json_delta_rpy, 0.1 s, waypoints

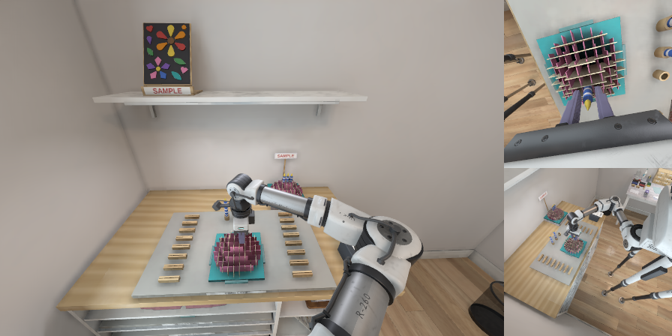R 680 17 131, 0 0 -100, 100 0 0, 26. Base. Camera 261 -3 653, 87 -3 -49, -4 -100 0

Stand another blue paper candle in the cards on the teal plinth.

{"arm": {"position": {"x": 0.0, "y": 0.1, "z": 20.2}, "rotation": {"roll": -0.4, "pitch": -0.1, "yaw": 0.0}}, "base": {"forward": 0.1, "left": 0.1, "turn_left": 0.0}}
